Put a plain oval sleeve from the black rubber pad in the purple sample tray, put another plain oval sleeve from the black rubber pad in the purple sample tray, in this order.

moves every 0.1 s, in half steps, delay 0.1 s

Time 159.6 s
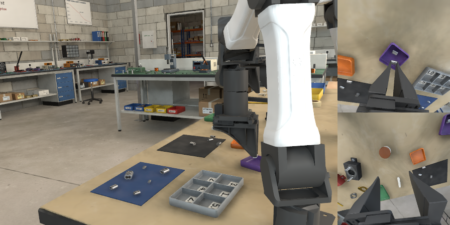C512 R569530470501600498436499423075 L549562416500600500464500407013

L501524508507498502500
L502520506
L500520500
L501518497503498501510
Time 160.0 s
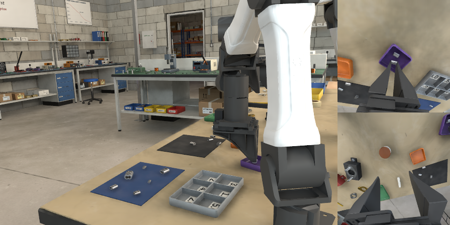C512 R569530470501600498436499423075 L549564417500600502465502406013

L500510500503498501504
L501504504
hold
L501500504501498502504
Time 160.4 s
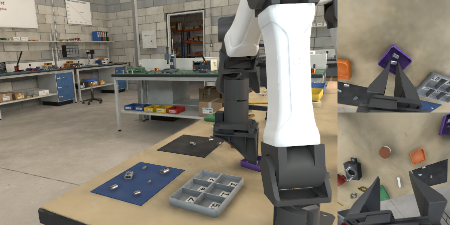C512 R569530470501600498436499423075 L549565417500600503465503406017

hold
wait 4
L499472503
L498442501
L499402503
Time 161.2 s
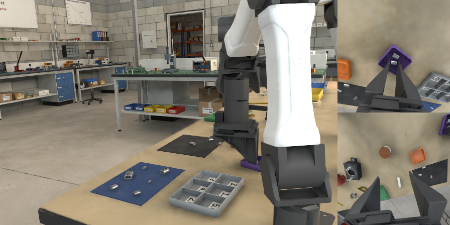C512 R569530470501600498436499423075 L549565417500600502465502406021

L498368505
L500364500
L500382489
L502424476
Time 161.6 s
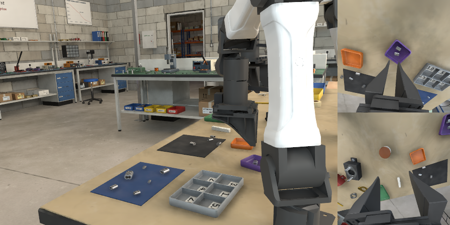C512 R569530470501600498436499423075 L548548420500600507465506407021

L501460472
hold
hold
L501486496501500502500
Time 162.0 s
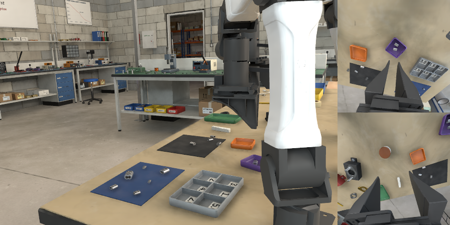C512 R569530470501600498436499423075 L548543417500600503465502406021

hold
hold
hold
hold
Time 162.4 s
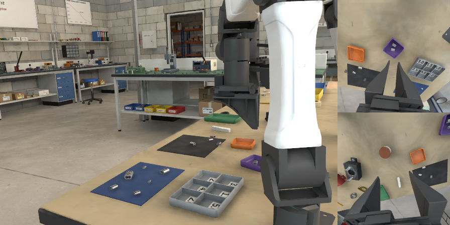C512 R569530470501600498436499423075 L549543416500600501465501406021

hold
hold
hold
hold
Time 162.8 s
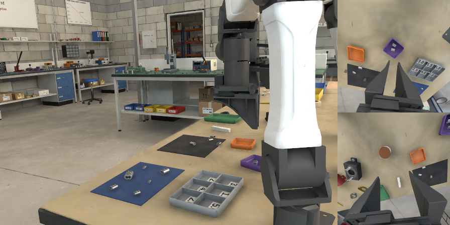C512 R569530470501600498436499423075 L549543416500600501465501406021

hold
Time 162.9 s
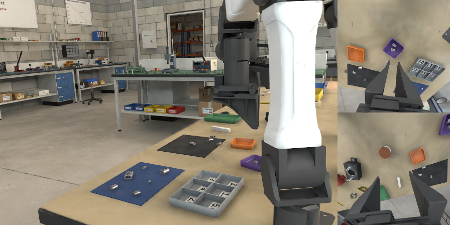C512 R569530470501600498436499423075 L549543416500600501465501406021

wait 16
L499488504
done
